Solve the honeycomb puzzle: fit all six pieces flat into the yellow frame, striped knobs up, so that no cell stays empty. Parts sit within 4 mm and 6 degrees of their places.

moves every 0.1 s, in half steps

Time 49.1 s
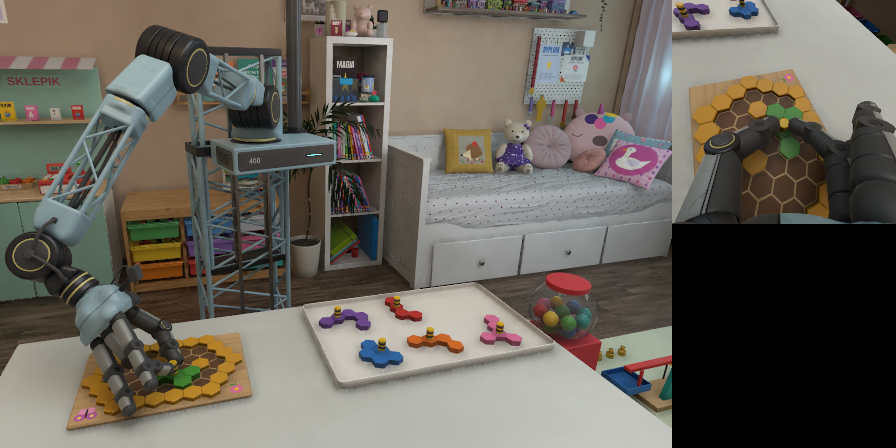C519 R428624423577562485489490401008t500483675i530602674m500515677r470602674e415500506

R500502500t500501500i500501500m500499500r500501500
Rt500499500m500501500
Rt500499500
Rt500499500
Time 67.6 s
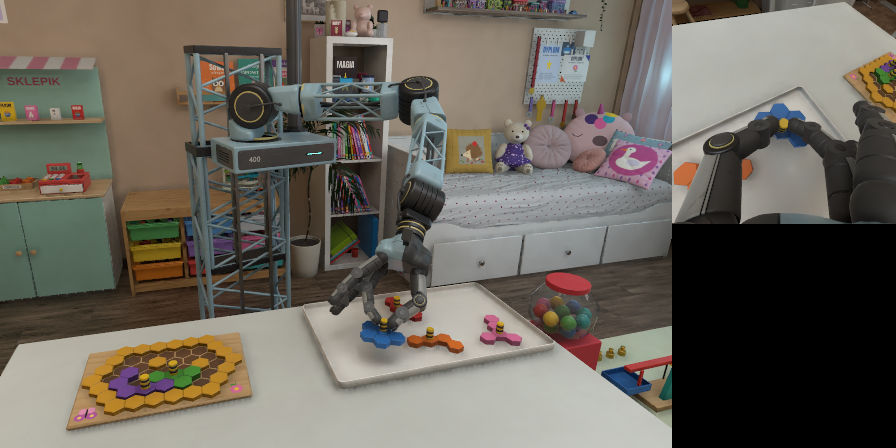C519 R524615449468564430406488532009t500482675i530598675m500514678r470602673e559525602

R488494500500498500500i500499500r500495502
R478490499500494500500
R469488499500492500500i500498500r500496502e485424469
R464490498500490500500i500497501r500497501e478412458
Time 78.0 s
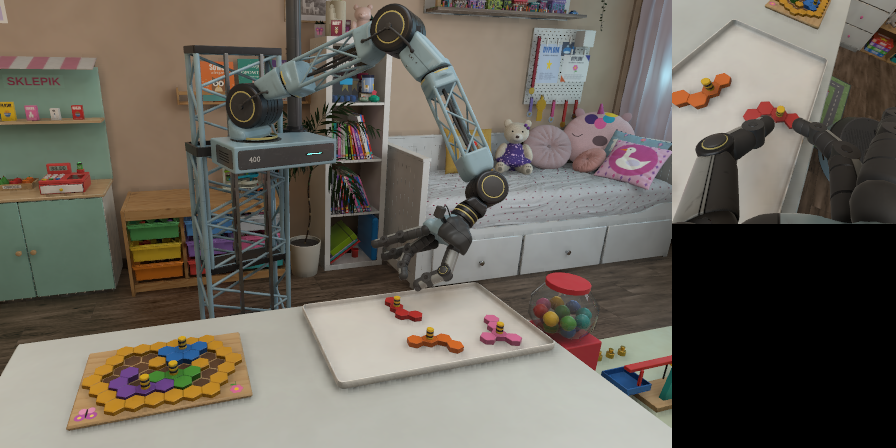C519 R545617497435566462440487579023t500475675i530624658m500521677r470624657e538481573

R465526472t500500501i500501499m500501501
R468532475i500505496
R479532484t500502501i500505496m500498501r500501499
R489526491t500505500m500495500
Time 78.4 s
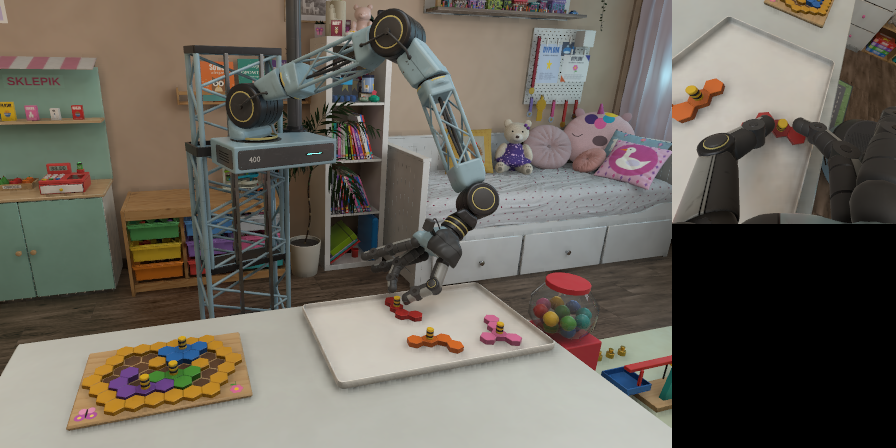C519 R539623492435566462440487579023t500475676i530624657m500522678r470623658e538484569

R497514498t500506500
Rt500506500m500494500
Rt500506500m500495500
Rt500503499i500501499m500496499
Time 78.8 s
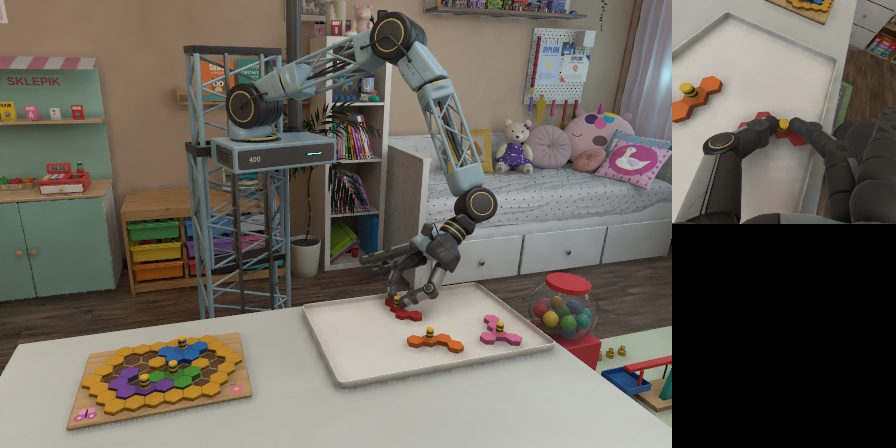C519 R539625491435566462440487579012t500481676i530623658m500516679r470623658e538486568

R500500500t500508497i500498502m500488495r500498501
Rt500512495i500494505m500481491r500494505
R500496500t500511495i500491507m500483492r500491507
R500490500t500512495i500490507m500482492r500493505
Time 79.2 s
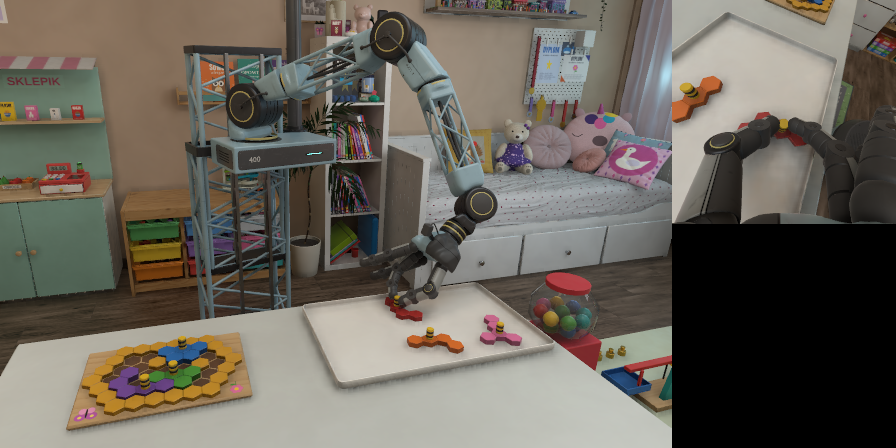C519 R539625491435566462440487579009t500482676i530616664m500515678r470615665e538485569

R500478500t500512495i500493505m500481492r500495504
R500462500t500513495m500480492r500498501e493472512
R500456500i500501499
R500460500
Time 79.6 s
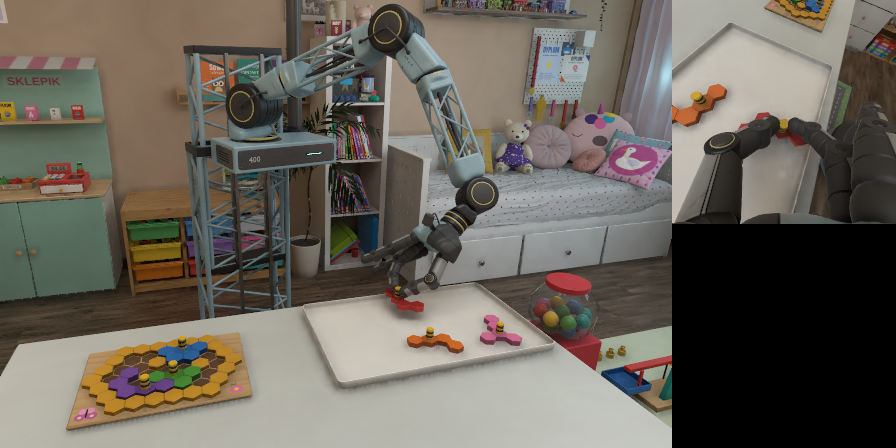C519 R539618492435566461440488579009t500483676i530606672m500515678r470608670e537480570

R498472499r500496502
R498486499m500481492r500494504
hold
Rt500512495i500505497r500495503
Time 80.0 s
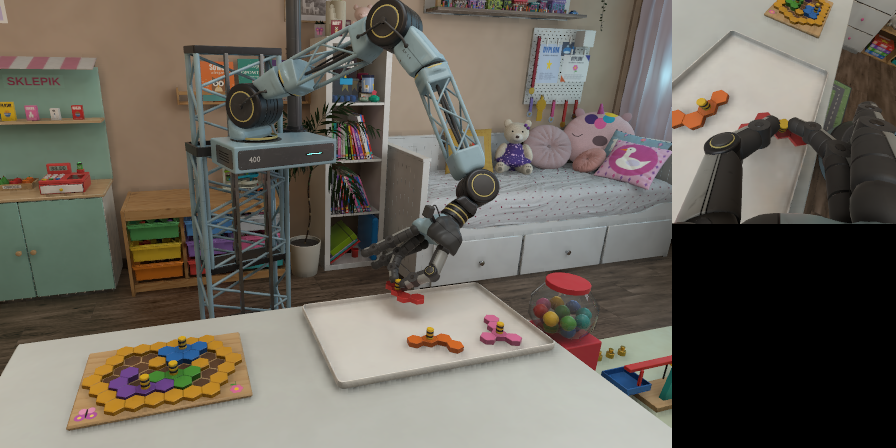C519 R539615491435566462440487579009t500483676i530603673m500515678r470604673e535478571

Rm500482492r500499500
R497496498498498499500
R490492494498492499500r500499500
R476486486500482500500r500497501
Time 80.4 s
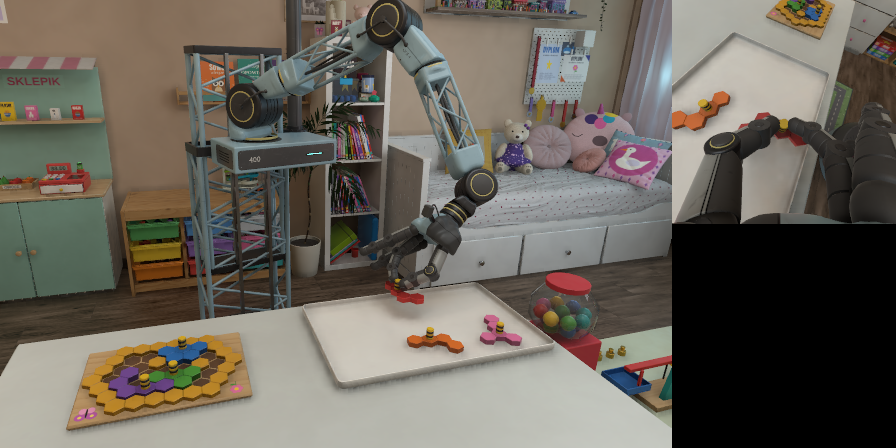C519 R538614491436566460438488578009t500483676i530608671m500515678r470602673e535476571

R458480477500470500500r500496502
R442476468500458500500r500496502
R432474462498448499500r500496502e487444543
R433482465498450499500e496458548
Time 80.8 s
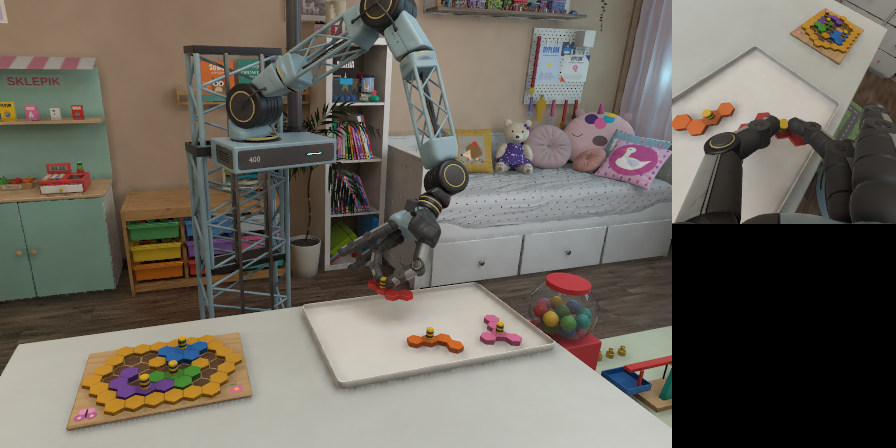C519 R527609483450566443419488557009t500483676i530608670m500515678r470597676e532466577

R446490474500460500500e505480541
R457496478500468500500
R463498480500472500500
R465498481500474500500e543530554
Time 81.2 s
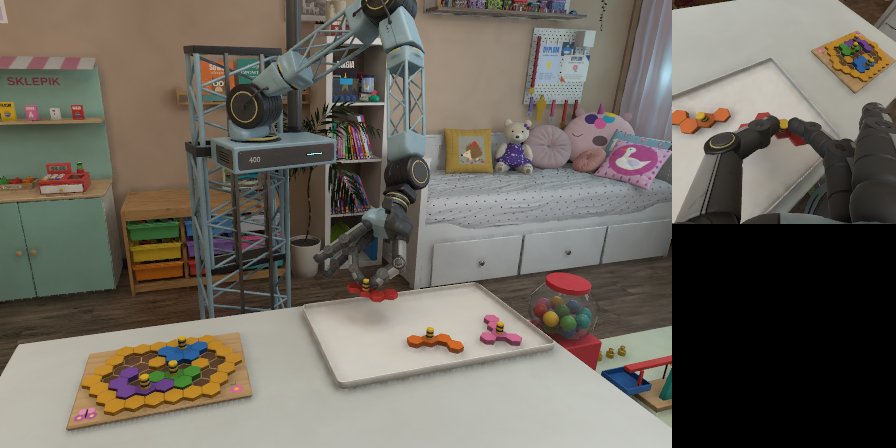C519 R517608478467566432407489535009t500483676i530608670m500515678r470596676e533464585

R471498482497478501500e549540557
R481498489497482501500e537534541
R480500491500486500500e510512508
R476500489500488500500e482486471
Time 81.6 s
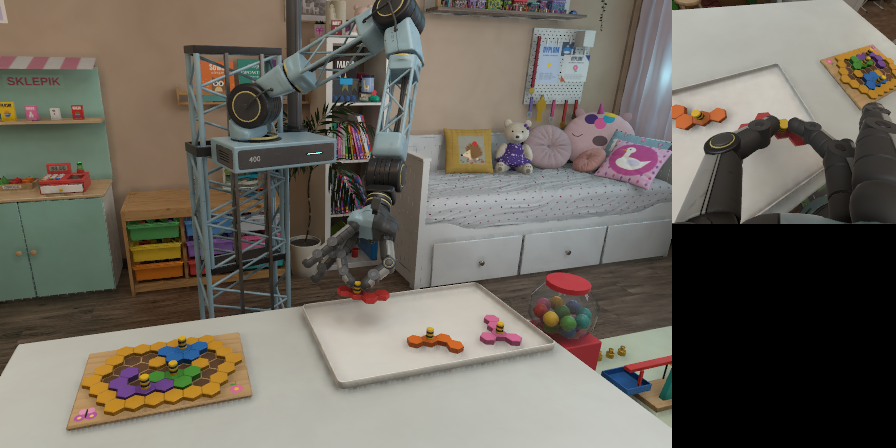C519 R512608475476566428403489522009t500483676i530608670m500515678r470595676e540469592

R478502490500488500500
R483500489500486500500
R485498490500486500500e456470451
R483498489500486500500e462478456
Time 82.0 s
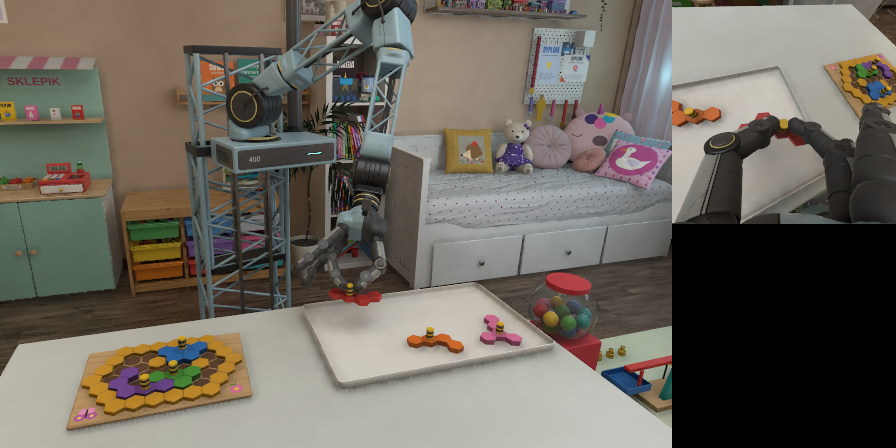C519 R508608473483566427402488513009t500483676i530608670m500515678r470595676e532463581

R483498489498488499500e464480457
R478500486499484497500e456478451
R467500482501478498500e444478439
R462500479500472500500e438478431
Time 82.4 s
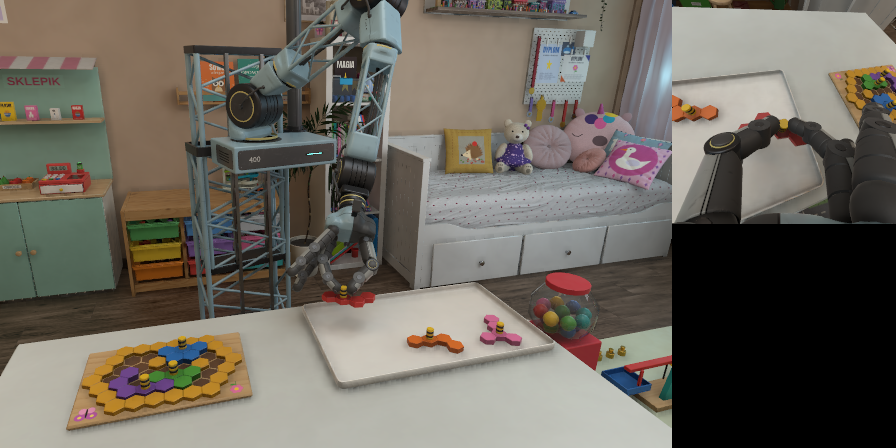C519 R504608470492565425401488501009t500483676i530608670m500515678r470595676e523459571

R459498475500470500500e438482431
R459500475501470498500e440488435
R455502475501468498500e439496437
R452500471501464498500e441502438
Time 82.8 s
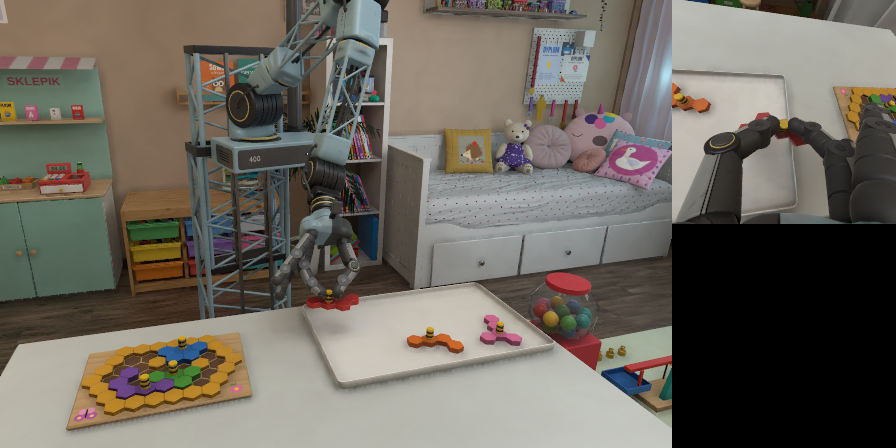C519 R496608464509565425403488479009t500483676i530608670m500515678r470595676e512457558

R448500469500464500500e445508438
R447500468500462500500e437508433
R445500467501460498500e419506428
R441500465501460498500
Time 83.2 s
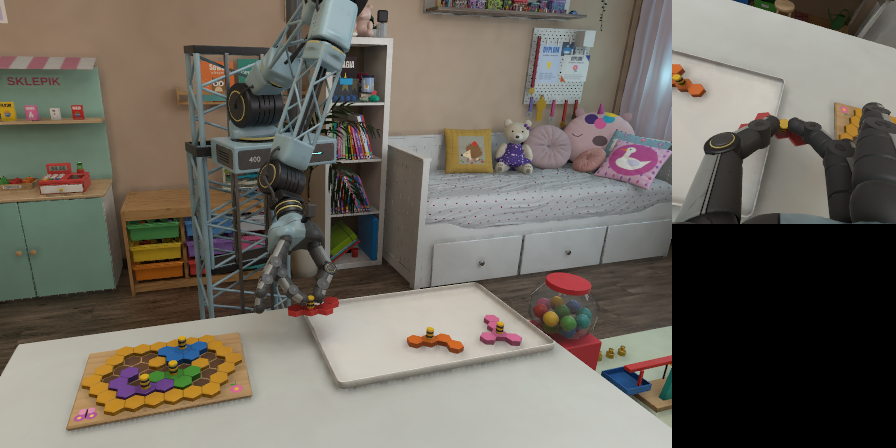C519 R486608458529565430412489453009t500483676i530608670m500515678r470595676e499459544

R439498462500458500500
R436498458500454500500
R431498455501452498500e418534434
R428500453501450498500e428548435
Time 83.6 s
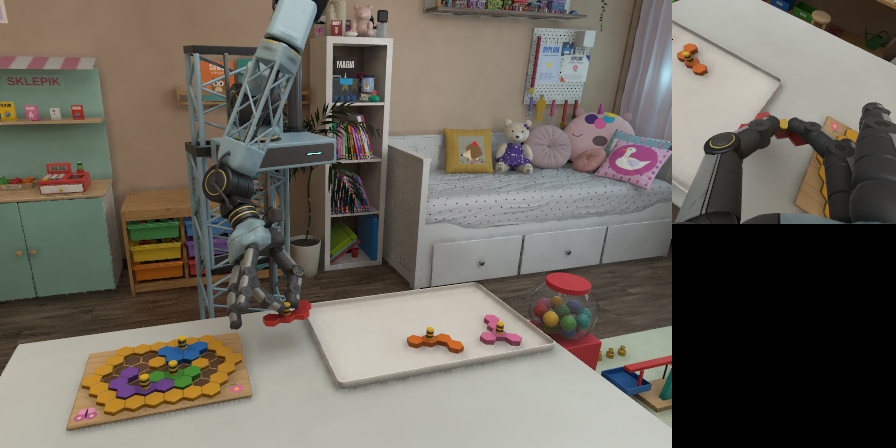C519 R474608449550565443431489428009t500483676i530608670m500515678r470595676e480462530

R429502451500448500500e427554434
R423500448500446500500e418562434
R420500446500442500500e415574435
R423502446500442500500e417580440
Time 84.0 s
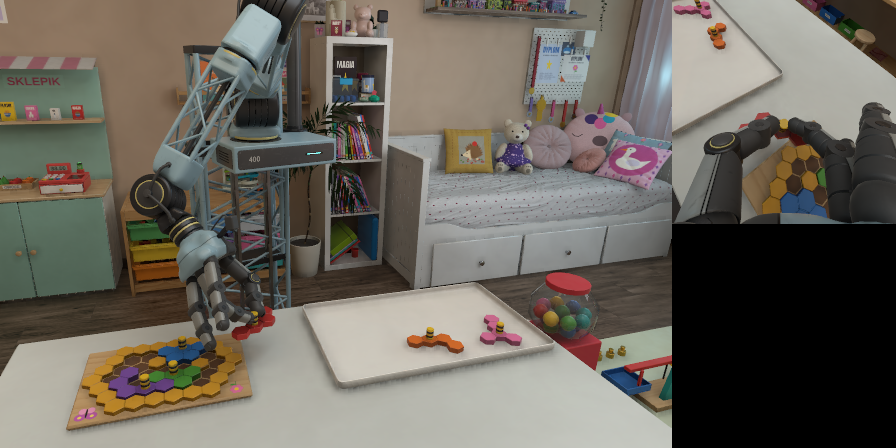C519 R459608439568565467464490407009t500483676i530608670m500515678r470595676e464475517

R428502449501446498500e421586445
R436508455501452498500
R446522461498460499500
R460534469498470499500
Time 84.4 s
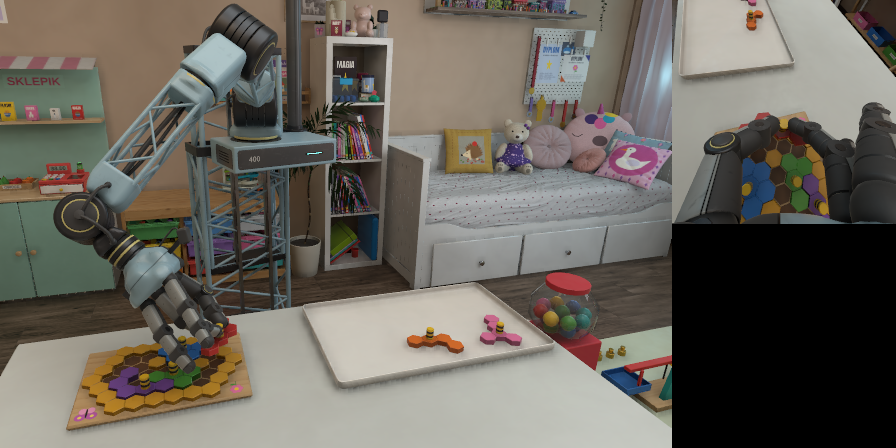C519 R446610430575565493500490400009t500483676i530608670m500515678r470595676e449493506

R476542482498482499500
R489540491500490500500
R497530498
R498518499
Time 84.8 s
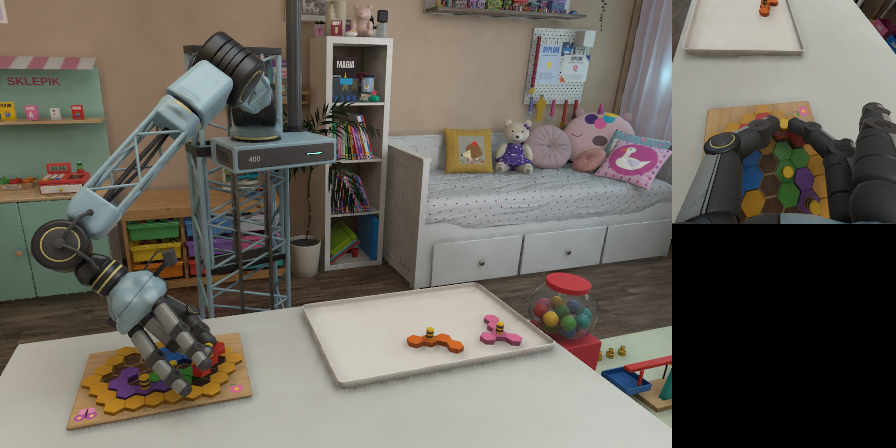C519 R443618427576565501510491401009t500483676i530608670m500515678r470595676e444505503

R498508499498502499500
hold
hold
hold
hold
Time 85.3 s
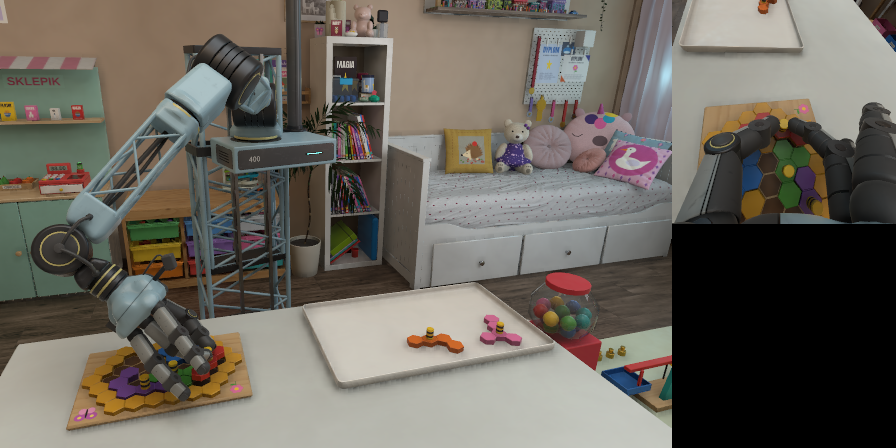C519 R443619427576565500509490401009t500483676i530608670m500515678r470595676e443505502

hold
R502502501499500502500
R502504501497502501500
R502506501
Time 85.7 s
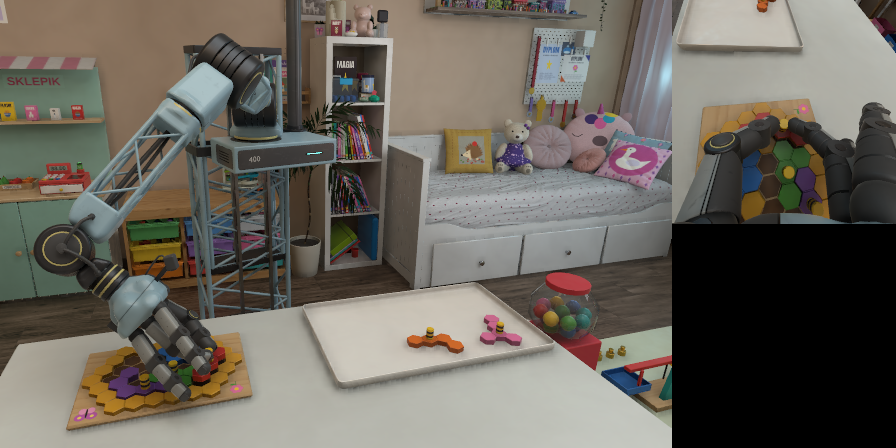C519 R443620427576565499508489401009t500483676i530608670m500515678r470595676e444505503

R499508502
R499508502
R500508500
R500506500
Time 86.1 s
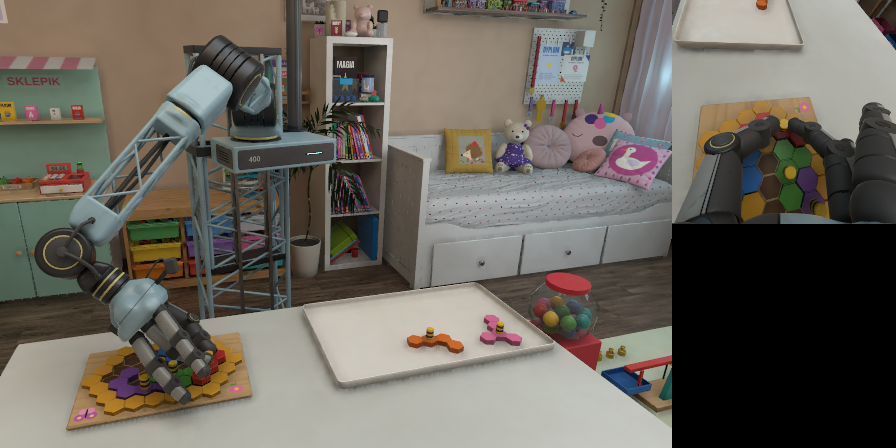C519 R443622427576565499508489401009t500483676i530608670m500515678r470595676e444506502

R500508500
R500508500
R500510500
hold
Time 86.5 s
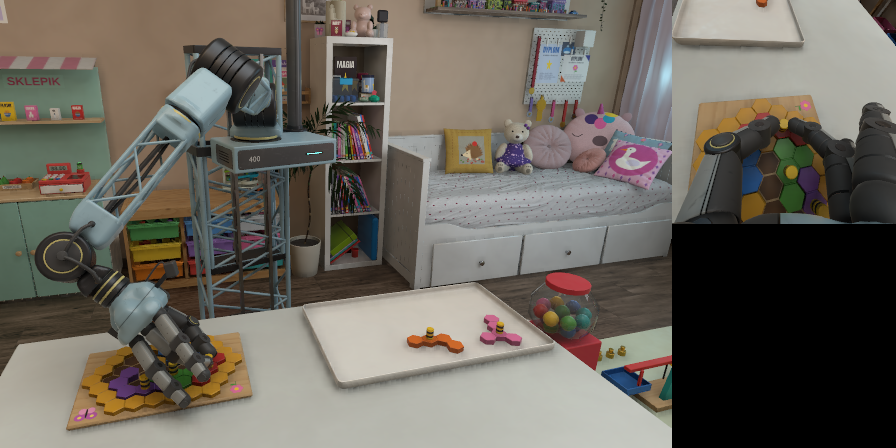C519 R443623427576565499508489401009t500483676i530608670m500515678r470595676e443507502

R502504501
hold
hold
R500502500t500510496m500484493r500499500
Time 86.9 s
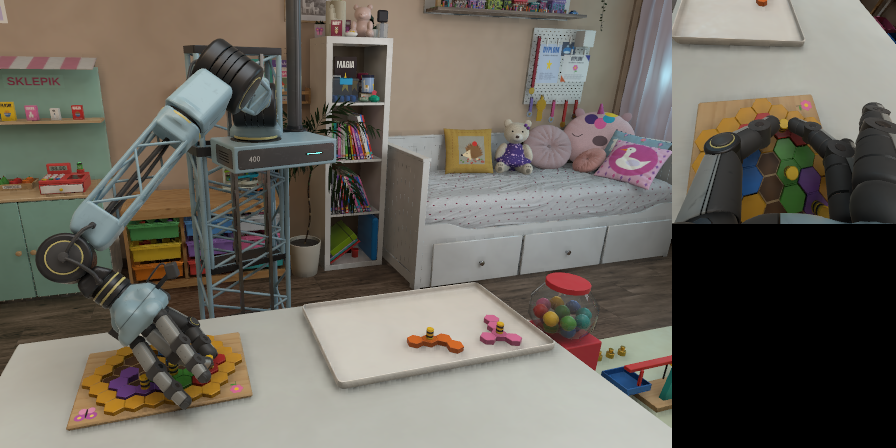C519 R443624427576565499508489401009t500483676i530608670m500515678r470595676e443507502

Rt500504499m500493498
Rt500499500m500500501r500501500
Rm500501500r500501500
Rt500499500
Rm500501499
R500490500t500498499m500502499
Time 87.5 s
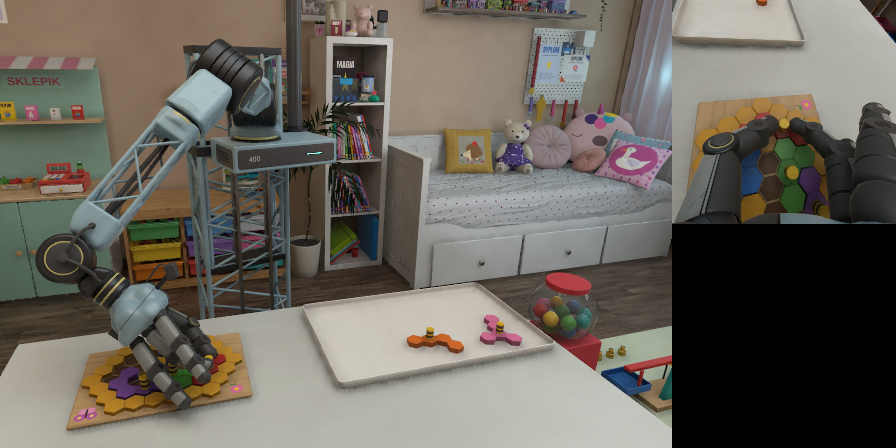C519 R443624427576565499508489401013t500481676i530608670m500517678r470596676e443508502

R502476501t500494500i500504497m500506500r500507497
R506458501t500491500i500508494m500508500r500516491
R516448504t500494500i500510492m500506500r500521487
R535446510500504500500i500508494m500503500r500517488
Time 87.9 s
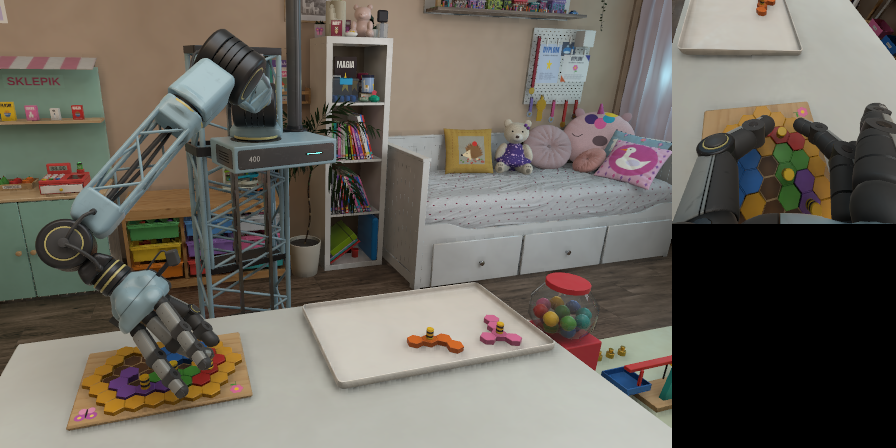C519 R444616428576565499508489401026t500474676i530611668m500524678r470609669e445501503

R558454519500506500500i500507495r500511491
R586468527500508500500i500513489r500509493
R604484530500510500500i500510492
R616494534500510500500
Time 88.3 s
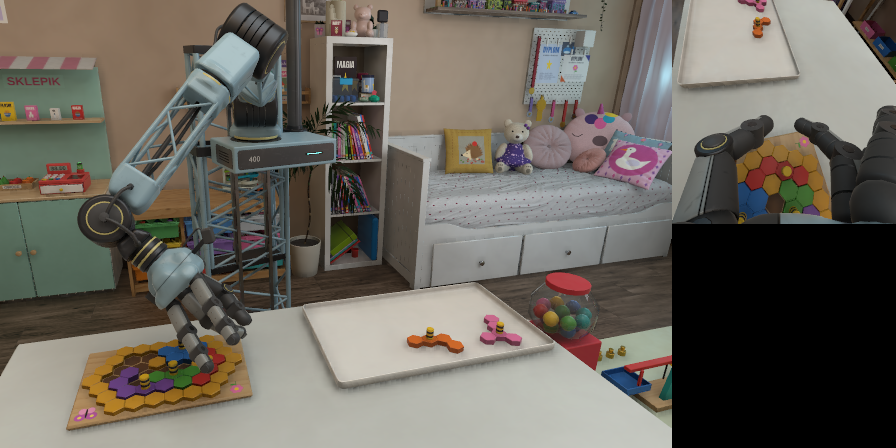C519 R461609433576565494502488401028t500473676i530622659m500525678r470623659e458489509

R620498535500510500500i500502498r500502498
R620500535500512500500i500501499r500501499
R619500536500512500500i500503498
R619498536500512500500
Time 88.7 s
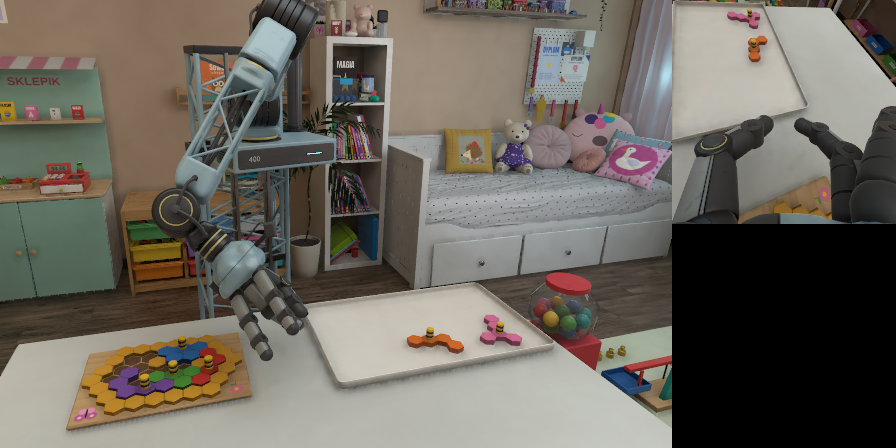C519 R486609440575565487493488401028t500473676i530623659m500525678r470625657e474479517

R619500536500510500500i500502498
R619500536500510500500e569472545
R619500536500512500500e568476547
R620498535500512500500e565476548
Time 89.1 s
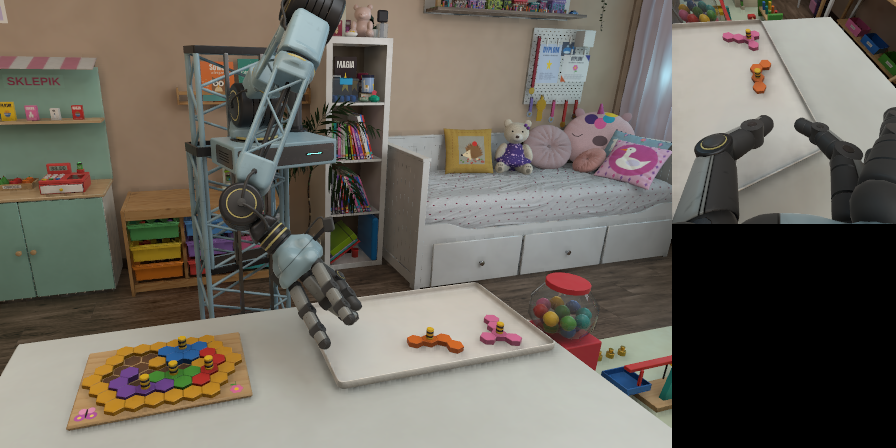C519 R511609448574565481485488402028t500473676i530625657m500525678r470625657e488473527

R620498535498512499500e561478547
R619500536498512499500e560480549
R619500536500512500500e559484551
R619500536500512500500e559488551
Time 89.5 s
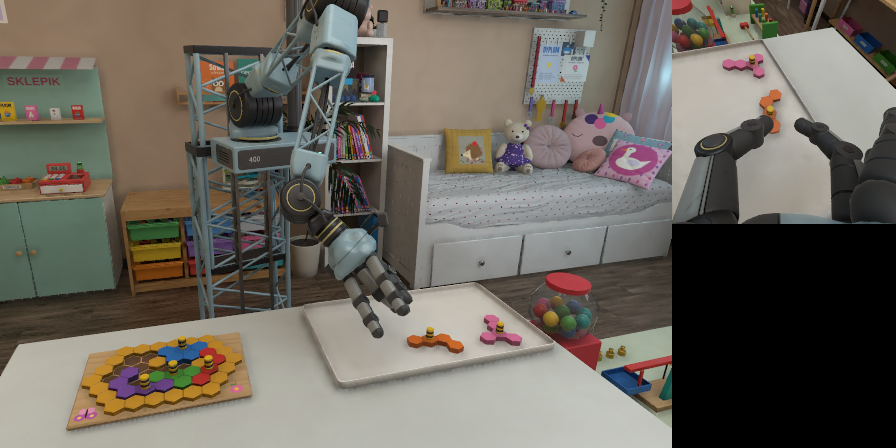C519 R536609456572564474476488404028t500473676i530625657m500525678r470625657e500469537

R620502535498512499500e559492551
R619510536498512499500e560502549
R616518534500512500500e559510546
R602524531500510500500e554518539
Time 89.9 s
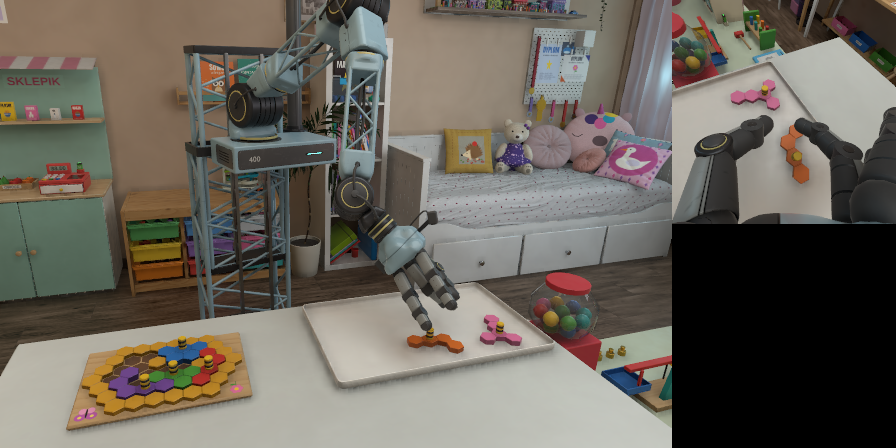C519 R561612464570564468468488406028t500473676i530625657m500525678r470625657e512469547

R584524526498508499500e548520533
R558520519498506499500
R535514510500504500500
R514506503
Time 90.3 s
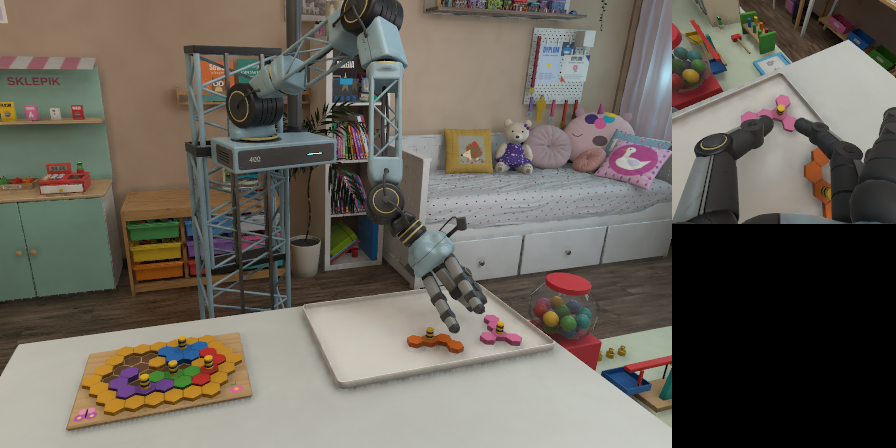C519 R574616468568564465464488408028t500473676i530625657m500525678r470625657e520473552

hold
hold
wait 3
R509500496
R518504492t500503499i500498502m500495498r500498502
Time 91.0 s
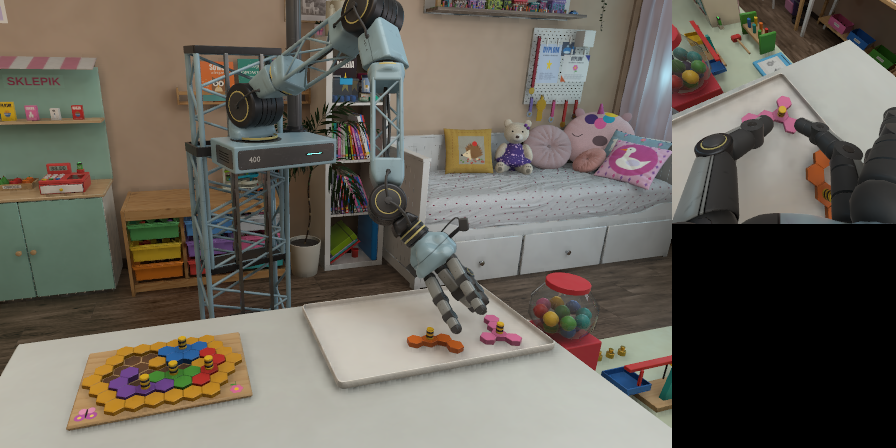C519 R575616468568564465463488408028t500473676i530625657m500525678r470625657e520473552

R529514489t500501500i500499500m500499500r500499500
R536522485t500502500i500499501m500497500r500499500
R534530484t500506499i500496503m500492498r500496504
R527532488t500500501i500501499m500500501r500502499e521540496
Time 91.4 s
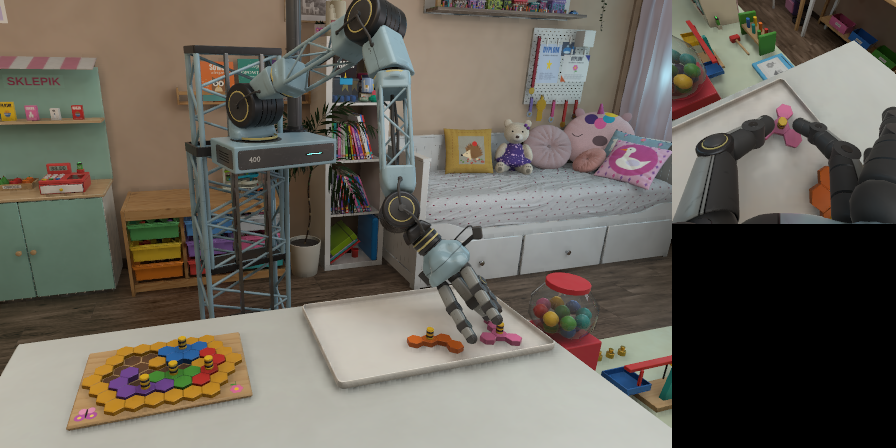C519 R582620465568564465464488408021t500476675i530623658m500521677r470623658e522479550

R516528493t500502501m500499501e519532499
R507520499t500503501m500499502e512520500
R500510500t500505500m500496500e503508499
Rt500505500m500495500e502502501
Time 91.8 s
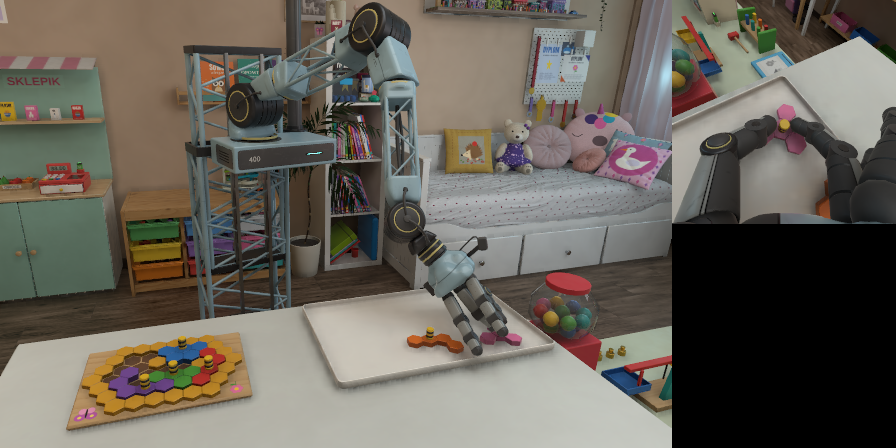C519 R584625464568564465464488408016t500479676i530624657m500518678r470624657e525484550

Rt500505500m500495500
Rt500503499m500495498
Rt500508497i500495504m500487495r500497503
Rt500512494i500493506m500480490r500493506
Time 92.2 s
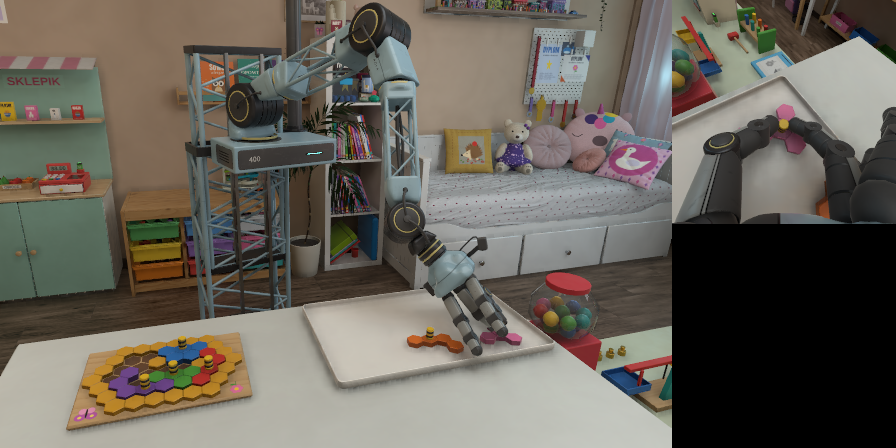C519 R584625464568564465463488408010t500482676i530623658m500515678r470624658e525484550

R500492500i500492506m500482492r500491508
R498484499t500513495i500492506m500480492r500492506
R498468499t500514495i500492506m500480492r500492506
R500458500i500492505m500479491r500493505
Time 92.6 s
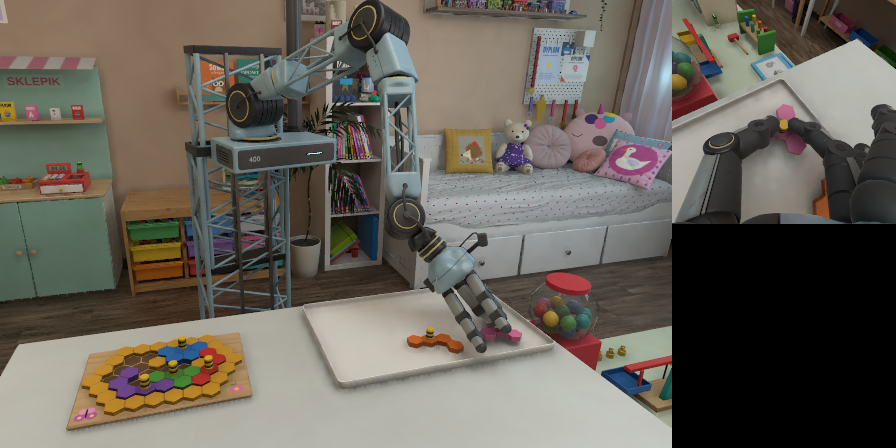C519 R584622464568564465463488408009t500482675i530614665m500514678r470611668e524481551

R500456500i500492505
R499466502i500492505
R498482499i500492505m500480491r500501499
R500492500t500513495i500492504
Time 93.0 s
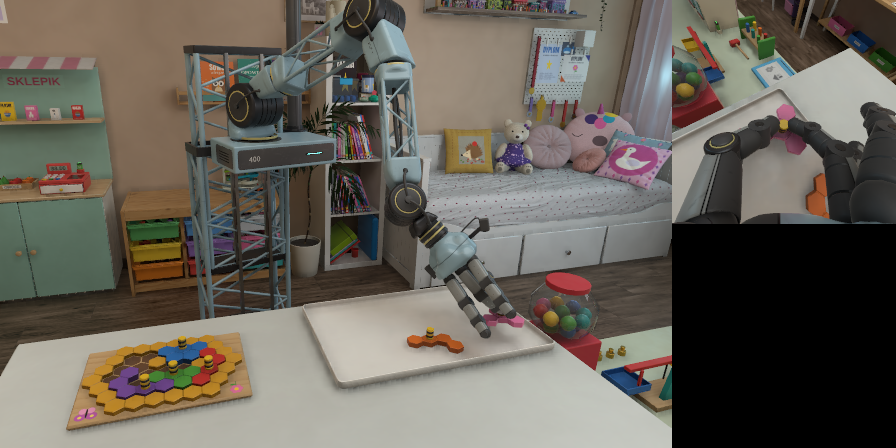C519 R584615464568564465463488408008t500483676i530604671m500515678r470606672e521475552

Ri500492504m500481492
Rt500512495i500493504
R498500499
R488496498500504500500
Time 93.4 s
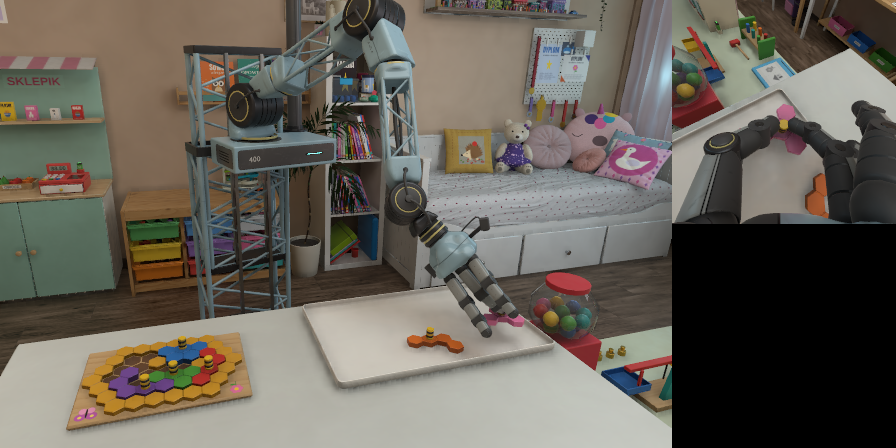C519 R584614464568564465463488408008t500483676i530596676m500515678r470603673e521475552

R473490494500506500500
R450480491500510500500e492480510
R425476486500516500500
R402476482500520500500
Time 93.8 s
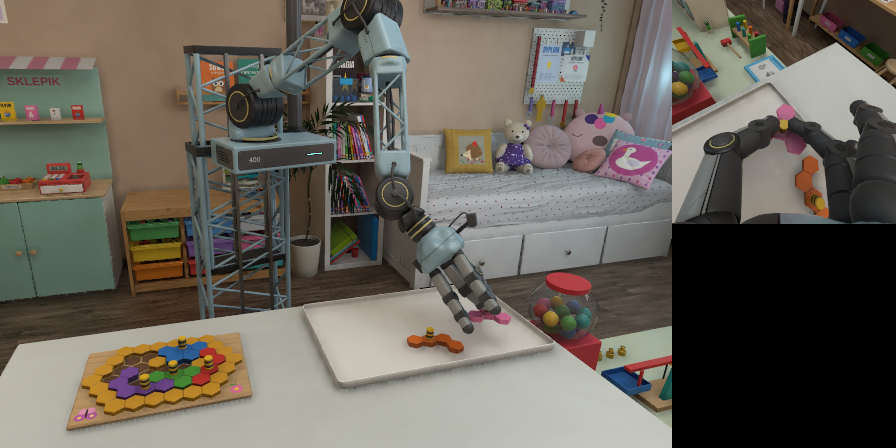C519 R574611462565564460457488411008t500483676i530595677m500515678r470603674e519471553

R382478478500524500500e476468498
R375486474500526500500e479476497
R376494477500526500500e478486490
R376500477500526500500e477490487
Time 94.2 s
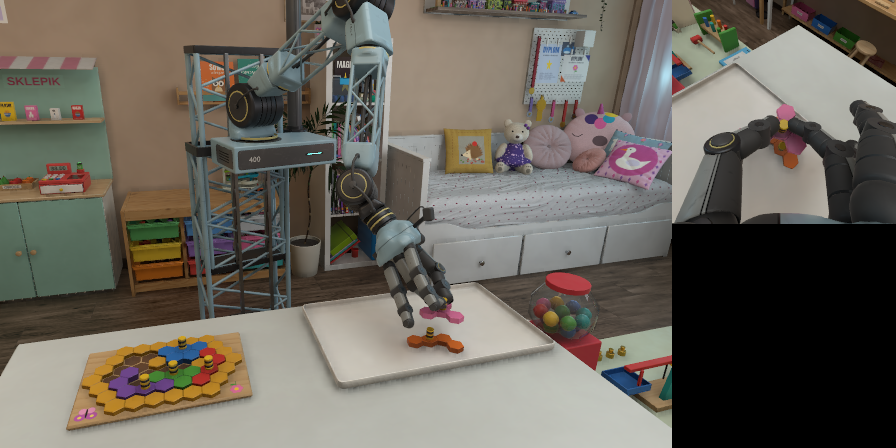C519 R549608457557564449441488420008t500483676i530595677m500515678r470603674e514465552

R374500476500528500500e477494483
R376500477500528500500e478496481
R375500474500526500500e477498480
R375500474500526500500e476500477
